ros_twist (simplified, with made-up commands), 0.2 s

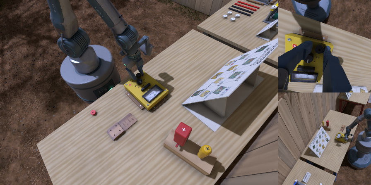R 319 193 67, -1 13 -99, -4 99 13, 37. Base. Camera 791 -85 697, -49 25 -84, 62 78 -13

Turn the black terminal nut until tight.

twist: {linear: {x: 0.002, y: -0.001, z: -0.042}, angular: {x: -0.01, y: 0.00, z: 0.17}}
gripper: {position: 0.038}
cmd_vel: {linear: {x: 0.000, y: 0.000}, angular: {z: 0.00}}
